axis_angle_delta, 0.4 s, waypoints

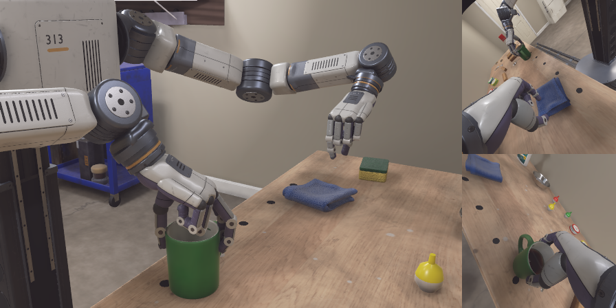R 468 -115 77, 0 0 -100, 87 49 0, 70, tips 16 7 125, 24 92 126, 6 92 125, -10 41 57, -22 41 52. L 542 358 99, 0 -8 -100, 22 97 -8, 21, tips 15 -22 124, 15 -72 125, 6 -43 74, -10 -40 66, -21 -39 60. Base. Camera 817 -603 404, -48 82 -31, 86 50 1

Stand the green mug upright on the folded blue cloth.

right position: 0.0 0.0 0.1; rotation: 0.16 -0.99 0.02 0.1; gripper: 5.5; thumb: 0.1 3.5 -0.6; index: -0.1 -1.5 0.0; middle: 0.0 -1.8 -0.2; ring: 0.0 0.1 -0.1; little: 0.0 0.1 -0.1
left position: -3.8 7.8 4.8; rotation: -0.79 0.17 0.59 8.9; gripper: 2.1; index: 0.0 -0.1 0.0; middle: 0.0 0.0 0.0; ring: 0.0 0.1 0.0; little: 0.0 0.0 0.0
base: 0.0 0.0 0.0
